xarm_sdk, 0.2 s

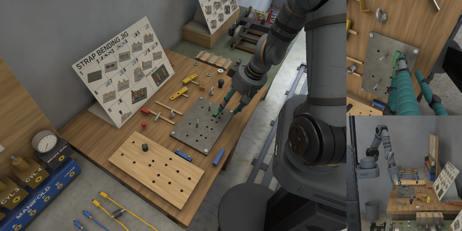R 321 -124 88, 26 -4 -97, -65 -75 -14, 54. Base. Camera 298 487 741, 25 -58 -77, -93 -37 -2
arm.set_servo_cartesian([320.6, -124.4, 87.7, -171.9, -12.7, -42.5])
arm.set_gripper_position(358)
base.move(0.0, 0.0, 0.0)

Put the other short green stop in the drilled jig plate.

arm.set_servo_cartesian([320.6, -124.4, 65.7, -172.3, -12.9, -42.8])
arm.set_gripper_position(298)
base.move(0.0, -0.1, 0.0)
